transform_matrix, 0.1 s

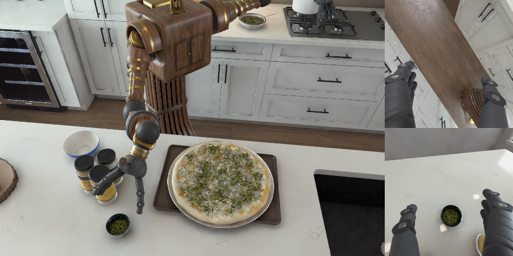R 696 -701 175, 35 -75 -56, -86 -49 12, 126, tips 0 -75 145, 23 74 147, 0 74 147, -23 74 147. L 456 692 294, 40 -3 -92, 13 -99 9, 126, tips 0 76 145, 23 -74 147, 0 -74 147, -23 -74 147. Camera 1244 -830 979, -57 44 -69, 61 79 -1
right matrix: 0.363 -0.863 0.351 0.696 -0.442 -0.491 -0.751 -0.701 0.821 0.117 -0.559 0.175; gripper: 0.126; thumb: 0.000 -0.075 0.145; index: 0.023 0.074 0.147; middle: 0.000 0.074 0.147; ring: -0.023 0.074 0.147
left matrix: 0.908 0.134 0.398 0.456 0.158 -0.987 -0.028 0.692 0.389 0.088 -0.917 0.294; gripper: 0.126; thumb: 0.000 0.076 0.145; index: 0.023 -0.074 0.147; middle: 0.000 -0.074 0.147; ring: -0.023 -0.074 0.147

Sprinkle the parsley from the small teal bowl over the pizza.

right matrix: 0.215 -0.953 0.212 0.694 -0.584 -0.299 -0.754 -0.709 0.782 0.039 -0.622 0.163
left matrix: 0.908 0.134 0.397 0.456 0.158 -0.987 -0.029 0.692 0.388 0.089 -0.917 0.293
